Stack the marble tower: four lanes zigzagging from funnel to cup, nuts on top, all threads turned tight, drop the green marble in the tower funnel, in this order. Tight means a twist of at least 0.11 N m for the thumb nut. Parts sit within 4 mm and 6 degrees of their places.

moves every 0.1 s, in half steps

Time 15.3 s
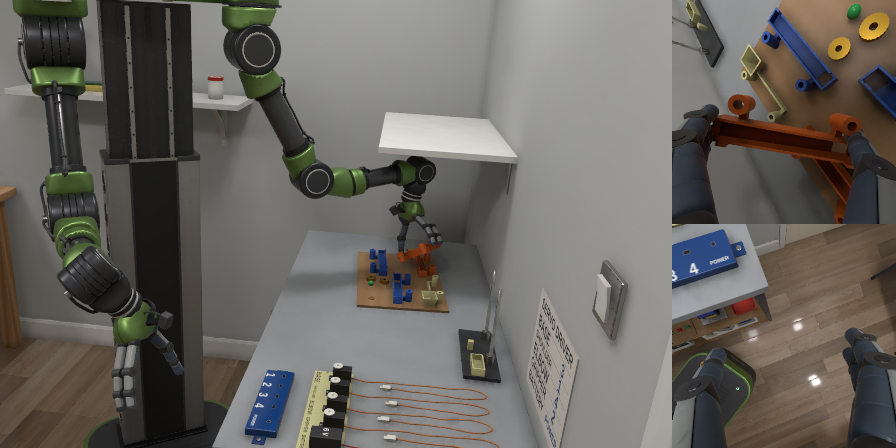C519 R425665484529593478464489407126t500425646i512574647m488574647e363613557 L567664668527579444444560557126t500577644i512423644m488419643e486610656

L525448389463414444500
L526448387471416444500
L528446388478418447500
L527446390486420449500
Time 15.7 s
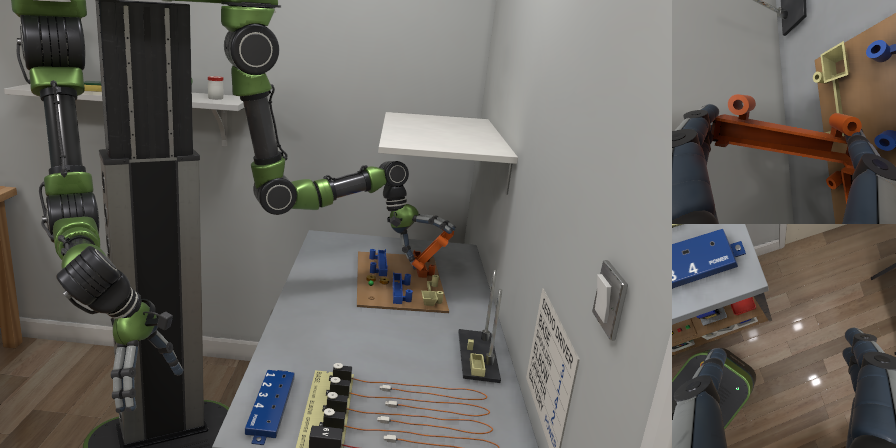C519 R425665484529593478464489407126t500425646i512574647m488574647e363613557 L573656651570557457447582522126t500577644i512423644m488419643e462619644

L525446396493424457500
L522448404497430462500
L522448411501436467500
L522450414504438473500t500479506i500516505m500521507
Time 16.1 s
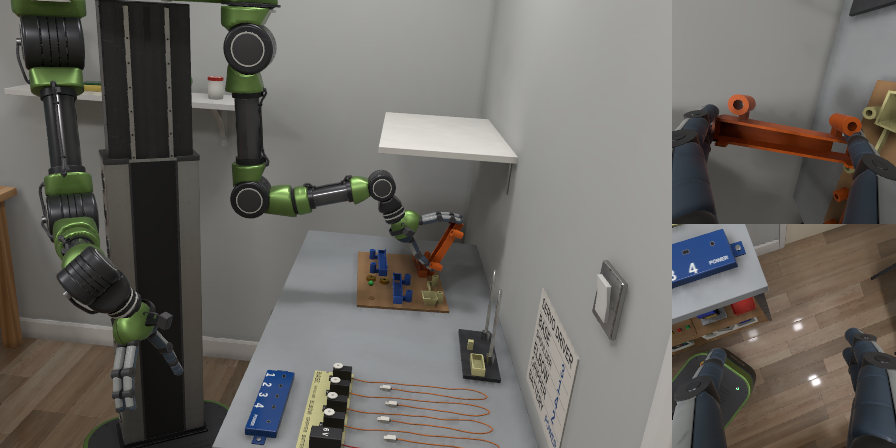C519 R425665484529593478464489407126t500425646i512574647m488574647e363613557 L579645633594535497465594499126t500577644i512423644m488419643e448621638

L524448412505438479500
L526446409506438485500
L529438401501434491500
L530432395499428497500t500480507i500514505m500519507
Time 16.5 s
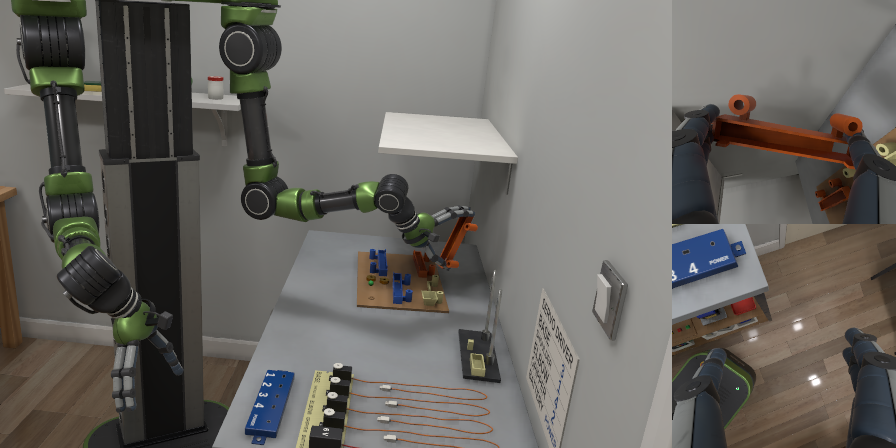C519 R425665484529593478464489407126t500425646i512574647m488574647e363613558 L584636617590528535474596490126t500577644i512424645m488420643e457620634

L528428391491426506500
L527426390481426514500
L524426390464428521500
L519428390445430528500
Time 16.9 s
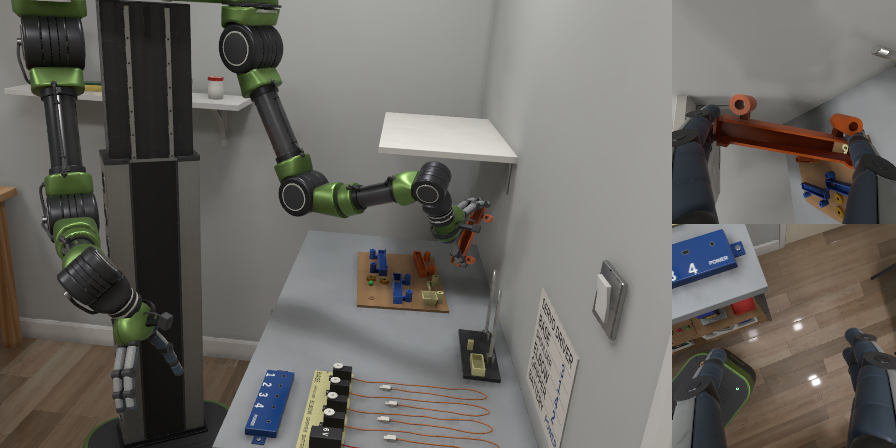C519 R425665484529593478464489407126t500425646i512574647m488574647e363613558 L589624598563542565476591465126t500578644i512424645m488421643e484610615

L512438397424438530500t500478507i500514505
L507452408409448527500
L500474422396458521500
L493496435389466514500
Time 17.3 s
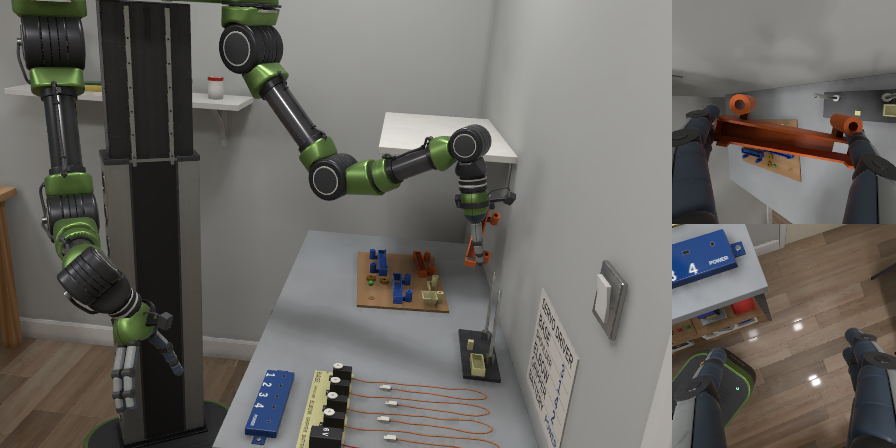C519 R425665484529593478464489407126t500425646i512574647m488574647e363613558 L589618581535582546483554418126t500578644i512424645m488421643e502596607

L488524451387468506500
L486548464396470500500
L487558479427476497500
L491558492461486497500
